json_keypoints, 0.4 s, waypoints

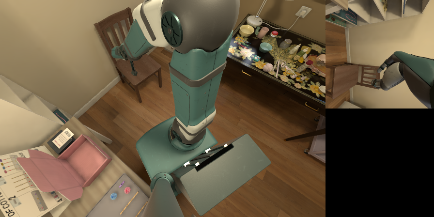R 557 46 419, 48 -43 -77, 67 74 0, 15, tips 15 26 124, 15 68 126, 7 44 74. Base. Head -30 66. Camera -7 144 943, 36 -20 -91, -49 -87 0
{"arm": {"points": [500.1, 97.8, 511.0, 545.6, 33.5, 418.9, 568.8, 59.0, 418.9], "thumb": [15.1, 26.2, 124.2], "index": [15.2, 67.7, 125.6], "middle": [6.6, 43.8, 74.1]}, "base": [0.0, 0.0, 0.000], "head": [-0.515, 1.148]}

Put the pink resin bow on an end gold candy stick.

{"arm": {"points": [499.4, 98.3, 511.4, 545.2, 34.2, 419.4, 567.9, 59.2, 419.5], "thumb": [15.1, 26.3, 124.2], "index": [14.6, 68.4, 125.5], "middle": [6.5, 44.0, 74.2]}, "base": [-34.7, -2.8, 0.170]}
